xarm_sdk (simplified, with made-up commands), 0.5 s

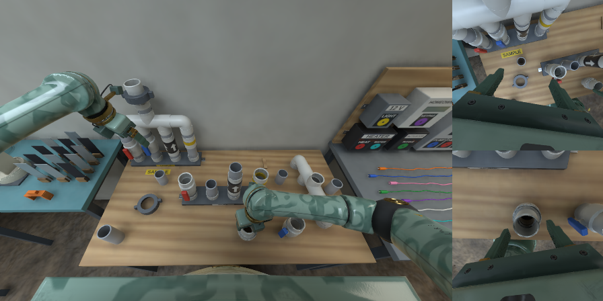R 286 -88 837, 0 1 -100, 25 -97 -1, 75. L 494 310 1068, 24 -12 -96, -43 -90 1, 94. Base. Head 0 50. Camera 117 0 1457, 64 0 -77, 0 -100 0
right.set_servo_cartesian([286.4, -87.7, 837.3, -179.3, -0.3, 14.6])
right.set_gripper_position(580)
left.set_servo_cartesian([494.5, 310.3, 1067.7, 179.5, -15.4, -25.4])
left.set_gripper_position(728)
base.move(0.0, 0.0, 0.0)
head.move(-0.1, 50.0)

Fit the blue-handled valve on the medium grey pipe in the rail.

right.set_servo_cartesian([295.8, -199.0, 874.3, -179.2, -0.2, -10.4])
right.set_gripper_position(611)
left.set_servo_cartesian([494.3, 310.1, 1067.8, 179.5, -15.4, -25.4])
base.move(0.0, 0.1, 0.0)
